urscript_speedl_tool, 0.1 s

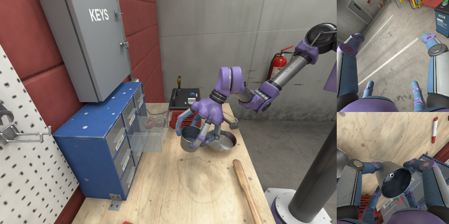R 65 447 516, -51 85 -14, -86 -49 13, 85, tips 0 -52 179, 52 0 179, -1 53 179, -52 0 178. L 988 -35 -186, -5 50 -86, -100 -1 5, 195, tips 0 110 179, 110 0 179, 0 -110 179, -110 0 179. Camera 574, -4 52 85, 100 7 0

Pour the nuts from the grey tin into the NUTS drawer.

speedl(in_tool([-0.004, 0.143, -0.142, -0.22, -0.46, -1.09]), a=5) # right
rq_move(164) # right
set_thumb([0.000, 0.000, 0.000]) # right
set_index([0.000, 0.000, 0.000]) # right
set_middle([0.000, 0.000, 0.000]) # right
set_ring([0.000, 0.000, 0.000]) # right
speedl(in_tool([0.000, 0.000, 0.000, 0.00, 0.00, 0.00]), a=5) # left
rq_move(0) # left
set_thumb([0.000, 0.000, 0.000]) # left
set_index([0.000, 0.000, 0.000]) # left
set_middle([0.000, 0.000, 0.000]) # left
set_ring([0.000, 0.000, 0.000]) # left
